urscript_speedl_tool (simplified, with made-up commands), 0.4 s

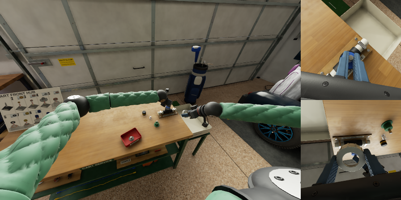R 264 542 518, -40 73 56, -83 -3 -56, 55. L 157 589 671, 39 80 45, 75 0 -66, 11. Head -14 38. Camera 698, 0 62 78, 100 0 0

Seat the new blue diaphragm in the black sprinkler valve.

right: speedl(in_tool([0.000, 0.000, -0.001, 0.00, 0.00, 0.00]), a=5)
right: rq_move(152)
left: speedl(in_tool([-0.008, 0.001, 0.014, -0.01, 0.00, 0.02]), a=5)
left: rq_move(237)
set_head([0.00, 0.00])
